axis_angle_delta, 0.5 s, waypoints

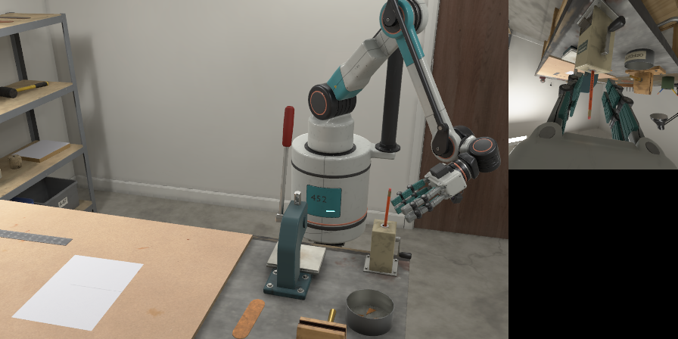R 521 283 178, 47 -74 -48, 86 50 7, 46. Camera 1811 274 837, -87 -28 -40, -29 96 -2

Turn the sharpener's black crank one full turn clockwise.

position: 0.6 5.5 -5.1; rotation: 0.97 -0.17 -0.19 34.7
